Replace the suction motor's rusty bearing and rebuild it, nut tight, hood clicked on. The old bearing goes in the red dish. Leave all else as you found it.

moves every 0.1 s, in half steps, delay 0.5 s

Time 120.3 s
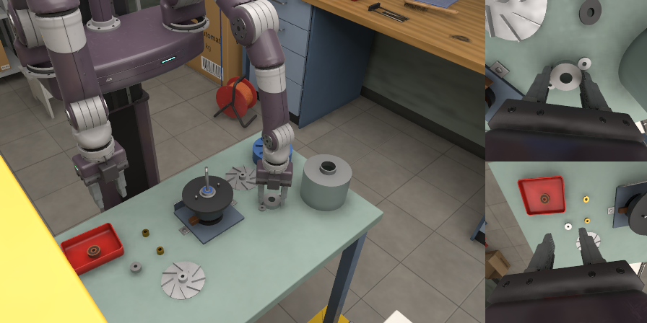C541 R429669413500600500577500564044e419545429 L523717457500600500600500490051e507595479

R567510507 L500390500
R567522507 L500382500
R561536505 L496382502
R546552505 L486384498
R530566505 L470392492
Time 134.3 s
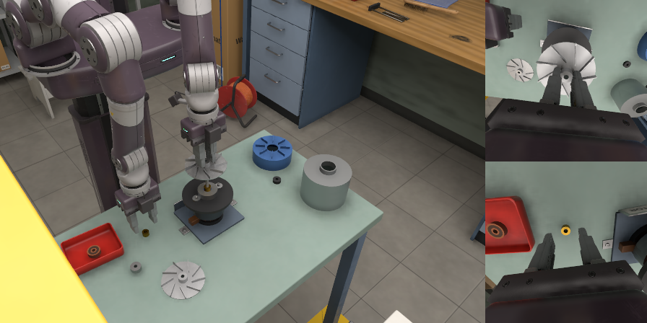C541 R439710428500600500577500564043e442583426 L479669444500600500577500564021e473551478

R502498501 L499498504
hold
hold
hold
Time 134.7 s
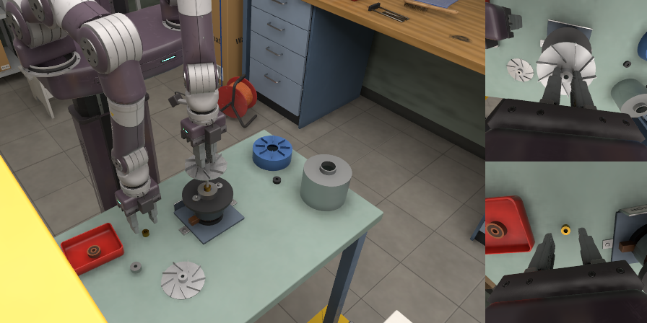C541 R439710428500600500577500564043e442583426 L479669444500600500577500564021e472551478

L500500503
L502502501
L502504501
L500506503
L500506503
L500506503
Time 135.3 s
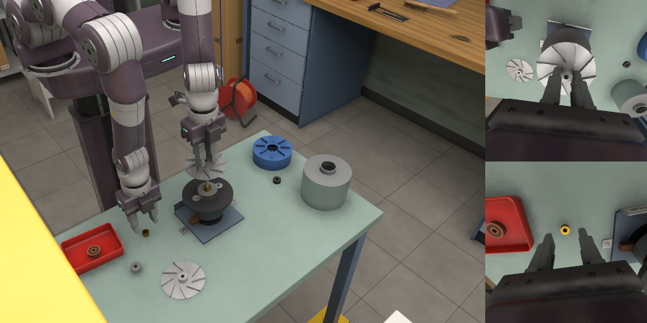C541 R440710428500600500577500564043e442583426 L479669444500600500577500564021e472551478

L499506502
hold
hold
hold
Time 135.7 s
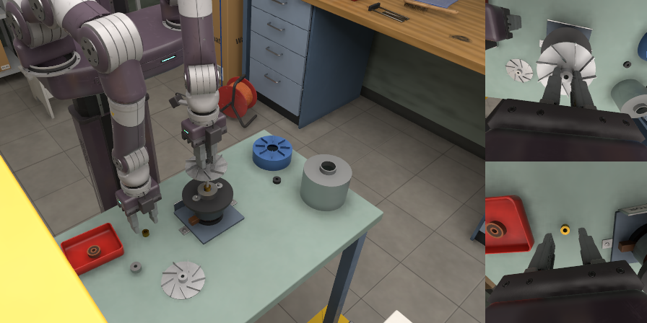C541 R440710428500600500577500564043e442583426 L479670444500600500577500564021e473552478

hold
R497516503500500500493 L502500504497500503500
R496534502 L503502505494500508500
R497540503 L503508505
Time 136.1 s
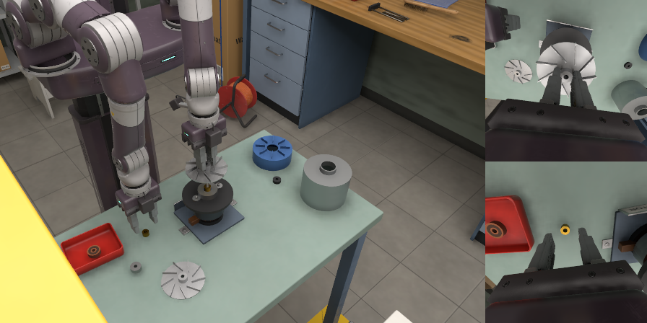C541 R440710428500600500577500564043e442583426 L479671444500600500577500564021e473553477

R500534503 L503516505
R500520503 L500532503504500495500
L499546502508500491500
L499550502
L497546503
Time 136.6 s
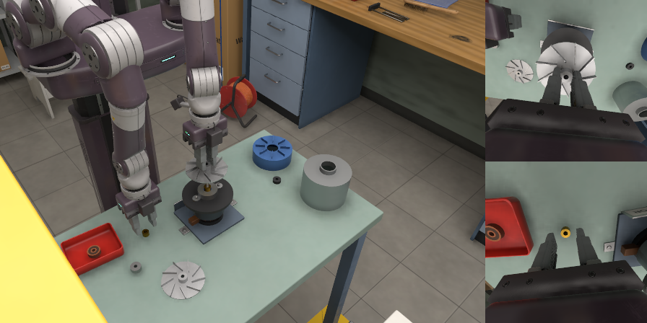C541 R439714428500600500577500564036e442587426 L479672444497600497577504564021e474553477

L499536504
R499498502 L500524503
L500510503
hold
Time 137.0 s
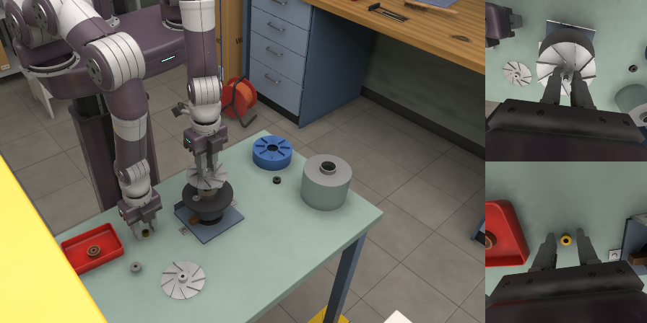C541 R439718428500600500577500564036e442591425 L479678444499600500577501564021e474558474

hold
R500500503500500500464 L499498504500500500510
L499498504500500500508
hold
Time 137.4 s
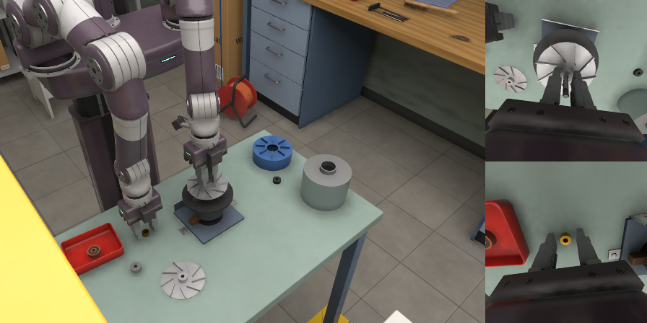C541 R439718428500600500577500564036e442591425 L479686444500600500577500564021e474565471

L500498500
R499494502 L500494500
R500474500 L499468502
R500450500 L499438502
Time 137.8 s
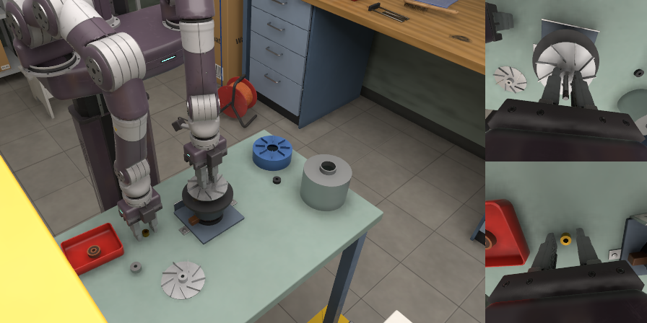C541 R439719428500600500577500564021e442592425 L479687444500600500577500564030e474565471

R500428503 L500420503
R499414504 L505422510
R497408503 L523446528
R499408502 L545474549500500500497
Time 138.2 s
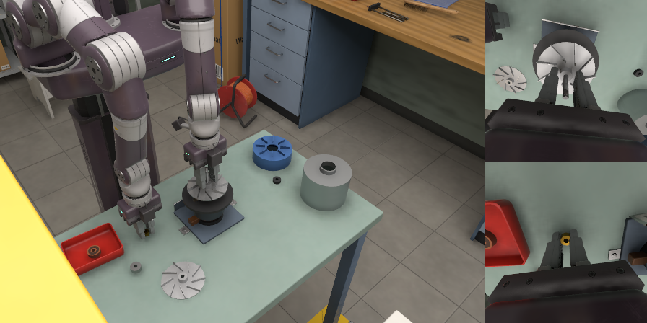C541 R439718428500600500577500564017e442591425 L479686444500600500577500564029e474565471

R502408501 L565492569
R503408503 L577496579
R510410506 L581498587
R521416513 L581500587501500498496
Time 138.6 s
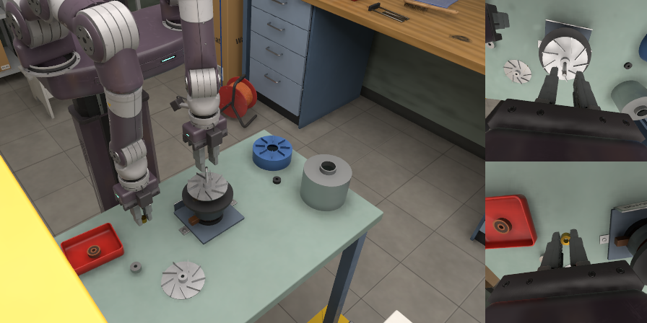C541 R439702428501600500577500564017e441578427 L480671445500600499577500564029e473553477

R541428519 L581500587
R559444527 L582498586
R573466531 L582500586
R582482533 L581502587501500498495
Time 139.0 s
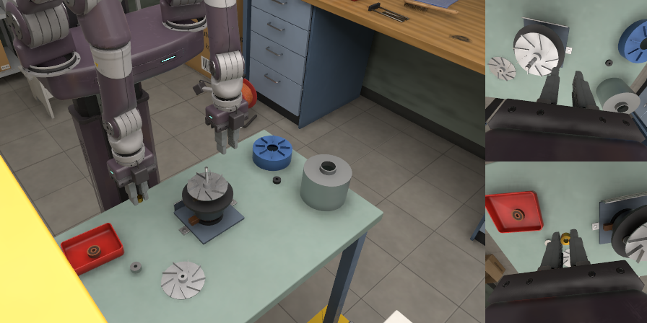C541 R440683428501600500577500564017e436559431 L494669459500600499577501564026e482548484

R585492536 L579508586
R584498537 L576520581
R582500536 L564548567
R578500535 L548574551
